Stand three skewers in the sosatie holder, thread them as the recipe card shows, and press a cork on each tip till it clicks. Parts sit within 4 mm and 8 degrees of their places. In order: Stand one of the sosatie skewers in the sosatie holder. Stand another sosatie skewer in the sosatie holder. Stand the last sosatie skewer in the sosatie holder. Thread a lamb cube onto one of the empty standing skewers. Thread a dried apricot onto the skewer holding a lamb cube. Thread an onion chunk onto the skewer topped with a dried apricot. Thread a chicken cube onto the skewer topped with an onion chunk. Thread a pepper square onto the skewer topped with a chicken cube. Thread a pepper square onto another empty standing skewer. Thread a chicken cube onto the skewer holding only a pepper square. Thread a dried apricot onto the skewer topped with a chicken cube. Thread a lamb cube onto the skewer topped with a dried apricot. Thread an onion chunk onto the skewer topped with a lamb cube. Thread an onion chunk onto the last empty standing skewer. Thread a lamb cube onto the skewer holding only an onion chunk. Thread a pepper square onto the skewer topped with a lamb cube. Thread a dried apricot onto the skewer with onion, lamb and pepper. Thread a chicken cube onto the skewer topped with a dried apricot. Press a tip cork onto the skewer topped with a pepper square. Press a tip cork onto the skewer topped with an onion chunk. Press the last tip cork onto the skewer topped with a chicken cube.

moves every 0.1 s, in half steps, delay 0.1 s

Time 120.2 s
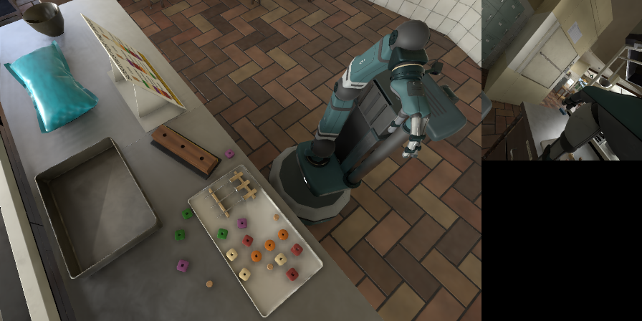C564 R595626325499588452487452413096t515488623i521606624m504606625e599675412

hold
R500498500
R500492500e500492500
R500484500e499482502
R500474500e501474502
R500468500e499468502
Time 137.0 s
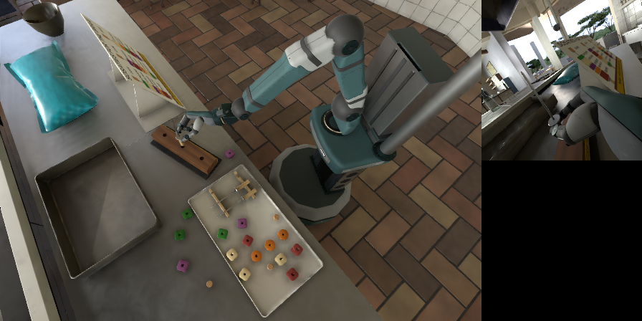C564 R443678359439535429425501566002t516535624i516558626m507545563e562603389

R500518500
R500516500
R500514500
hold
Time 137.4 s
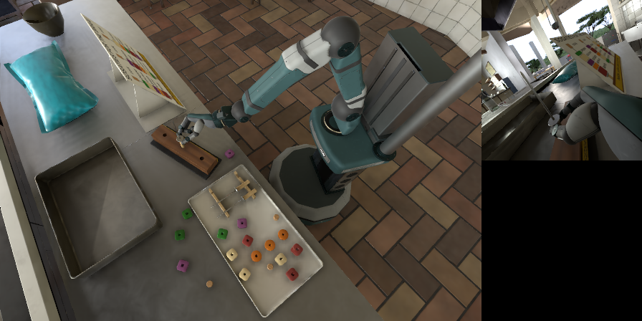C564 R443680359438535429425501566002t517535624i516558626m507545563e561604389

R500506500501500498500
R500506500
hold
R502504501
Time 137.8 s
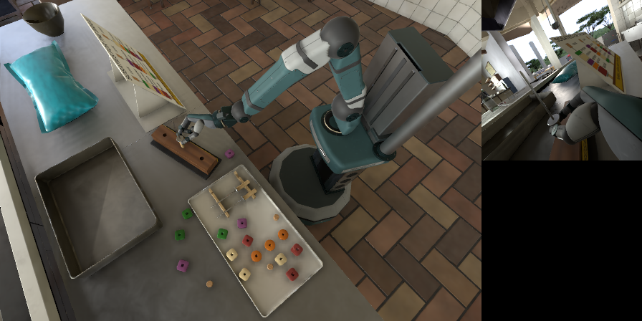C564 R443681359438535429425501566002t517535624i517558626m507545563e560604389

R500494500
R500484500
R500476500
R500478500
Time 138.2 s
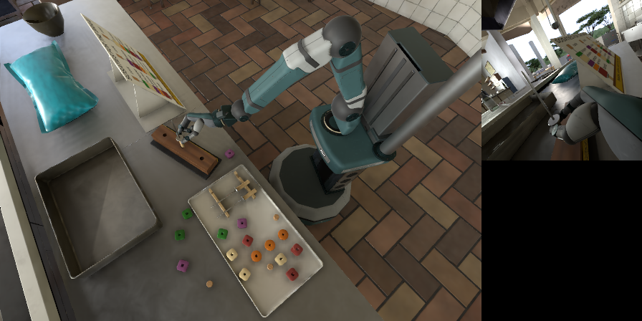C564 R443679359439535429425502566002t517535624i516558626m507545563e562604389

R500486500
hold
hold
hold
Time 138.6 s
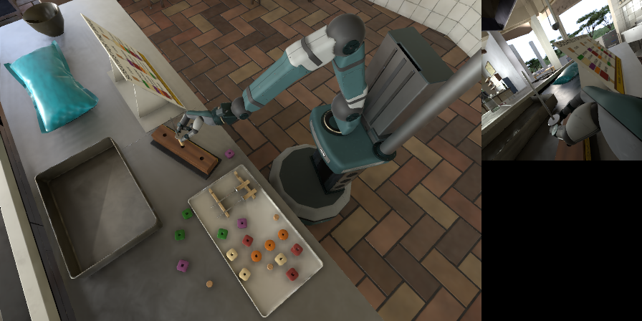C564 R443676359439535429425502566002t517535624i516558626m507545563e564603389

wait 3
R500506500501500498500
R500512500
R498516499501500498500
R500518500
R500516500t500515495
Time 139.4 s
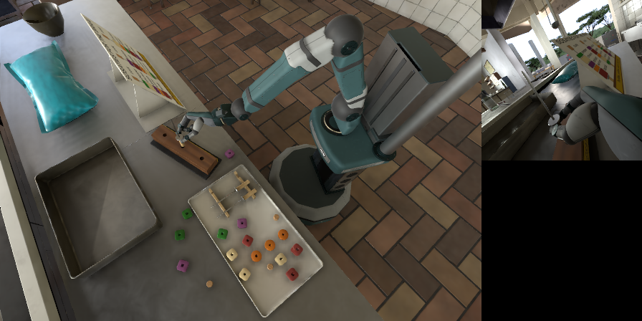C564 R443679359439536429425503566002t517535624i516558626m507545563e562604389

R500516500
hold
R500510500502500499500
R500508500
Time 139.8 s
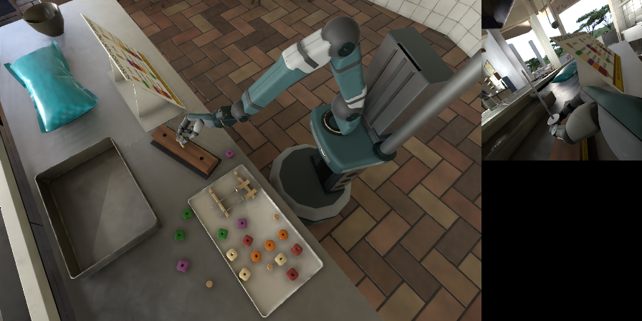C564 R443680359439536429425502566002t518535624i517558626m507545563e561604389

hold
R500506500
R500496500
R500486500
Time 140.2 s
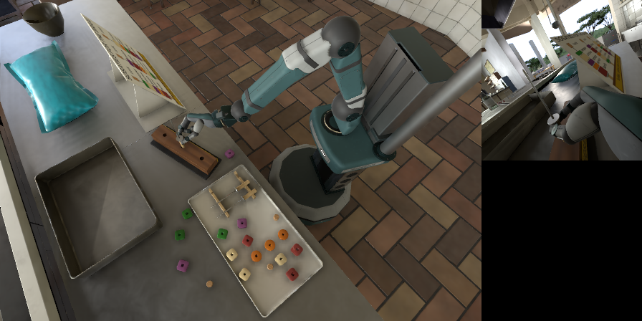C564 R443681359439537430425502566002t518535624i517558626m507545563e561604389

R500480500
R500478500
R500486500
R500494500
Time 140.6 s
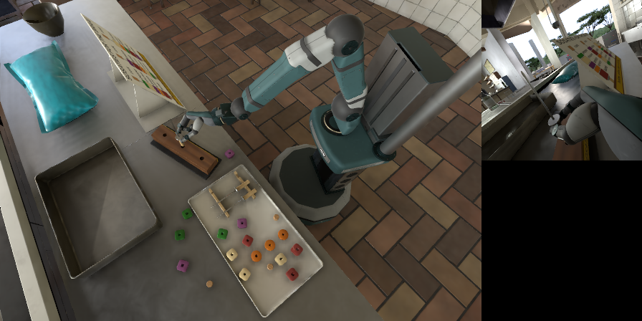C564 R443677359439537430425502566002t516535624i516558626m507545563e564603390

R500498500
hold
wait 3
R502506501498500499500
R501514502
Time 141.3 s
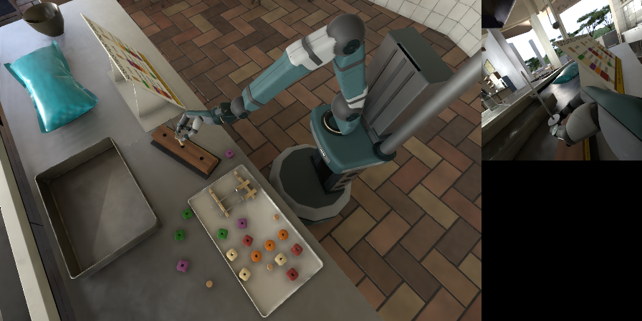C564 R443676359439537430425502566002t516535624i516558626m507545563e564603390

R499518502
R499520502
R499518502500500500500
R499514502
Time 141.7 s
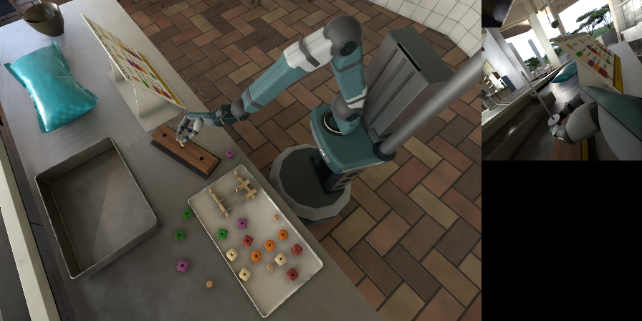C564 R443680359439537430425503566002t516535624i516558626m507545563e561604389

R500512500
hold
hold
hold
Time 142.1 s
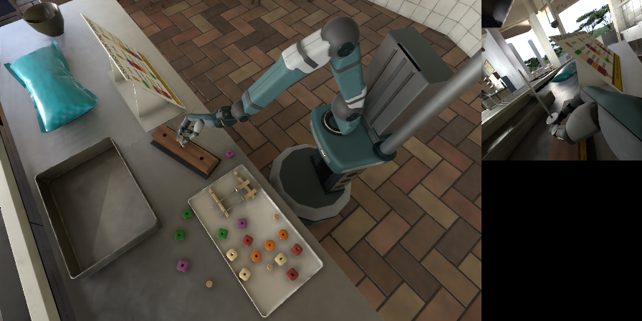C564 R443682359439537430425503566002t517535624i517558626m507545563e560604389

R502510501
R500520500
R500526500
R500528500
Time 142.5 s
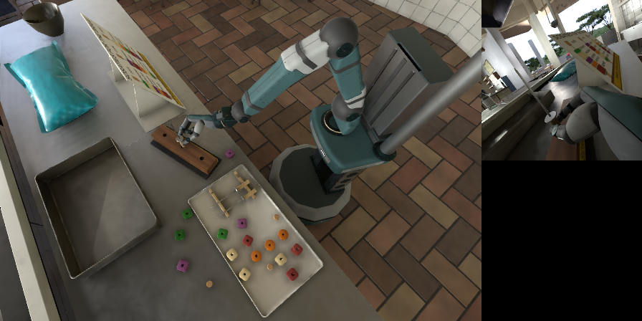C564 R443683359439536430425502566002t517535624i517557625m507545563e559605389

R500528500
R499524502
R500512500
hold
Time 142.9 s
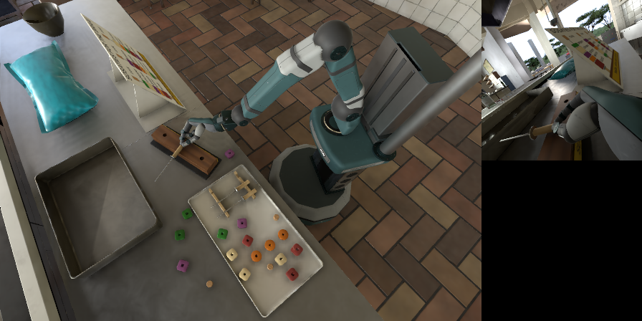C564 R443688359439537430425503566000t516541622i517551623m507545563e556607388

R500500500t499499502i499502502m500498512
hold
Rt499500502i499500502
Rt500504500i500498500
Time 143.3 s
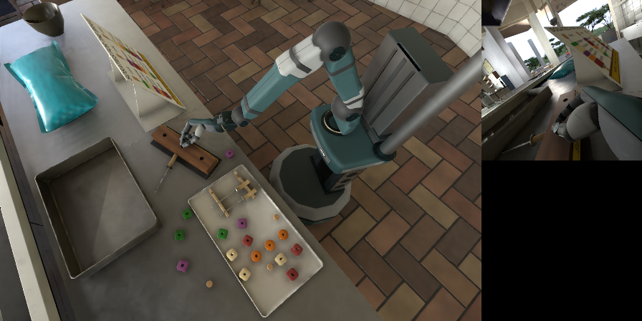C564 R443689359439537430425503566000t515539624i517553625m507543571e556607388

Rt501506498i501494498m500501499
Rt501513495i502487495m500500497
Rt502517493i503483493
R500492500m500500497
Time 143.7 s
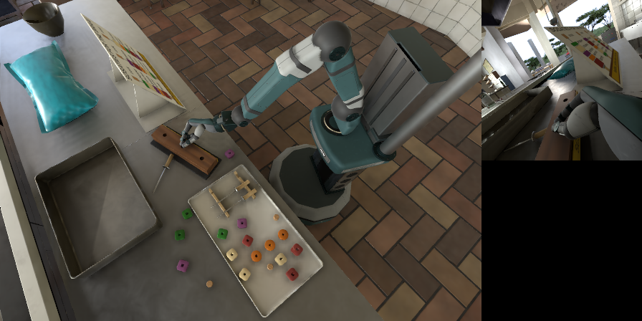C564 R443689359439537430425503566000t515542624i517551625m507544572e556607388

R500480500m500500497
R500464500t502515494m500500497
R500452500m500500497
R500452500m500500497
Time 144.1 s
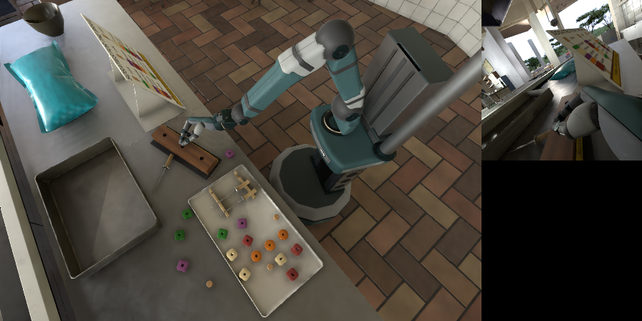C564 R443685359439537430425503566000t515542624i519551625m507544569e559605389

R500464500m500500497
R500480500m500500497
Rm500500497
R500498500
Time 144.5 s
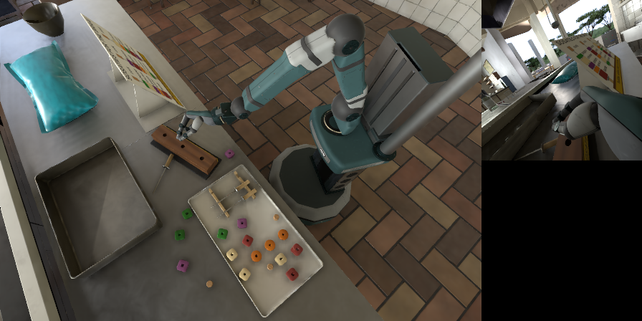C564 R443677359439537430425503566000t515542624i519551625m507544565e564603390

Rm500501498
hold
Rm500501499
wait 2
R497498497503498497500t501513495i500487494m500500501
R493498494510496492500t501502498i499496497m500499505
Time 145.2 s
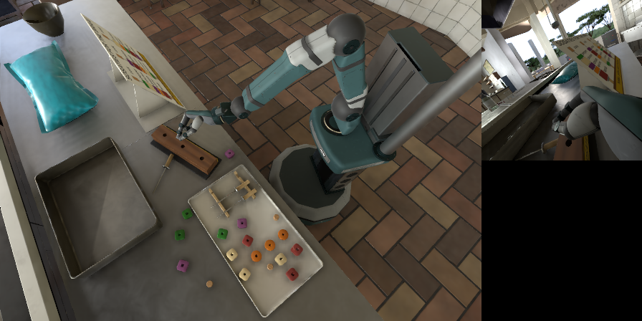C564 R443677359439537430425503566000t515542624i519551625m507545563e564603390

R486500490516494488500t500491500i497509500m500499509
R480500488521492483500t500487501i497515501m500501508
R477500485526488480500i498513501m500500506
R475500485528486481500i498508500m500500504
